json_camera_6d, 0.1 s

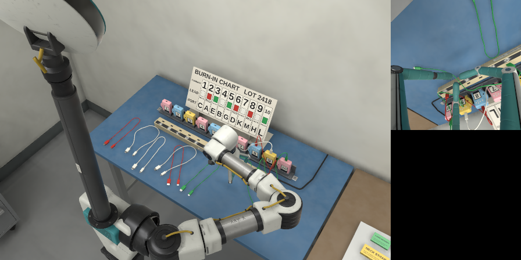R 169 191 1704, 19 56 81, 13 -83 55, 17, tips 0 -15 167, 13 8 167, -13 8 167. Base. Camera 2300, -4 -66 -75
{"arm": {"position": [0.169, 0.191, 1.704], "rotation": [-0.973, 0.002, 0.230, 0.127, -0.829, 0.545], "gripper": 0.017, "thumb": [0.000, -0.015, 0.167], "index": [0.013, 0.008, 0.167], "middle": [-0.013, 0.008, 0.167]}, "base": [0.000, 0.000, 0.000]}

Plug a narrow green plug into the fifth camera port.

{"arm": {"position": [0.199, 0.225, 1.684], "rotation": [-0.987, 0.094, 0.128, 0.018, -0.732, 0.681], "gripper": 0.017, "thumb": [0.000, -0.015, 0.167], "index": [0.013, 0.007, 0.168], "middle": [-0.013, 0.007, 0.168]}, "base": [0.000, 0.000, 0.000]}
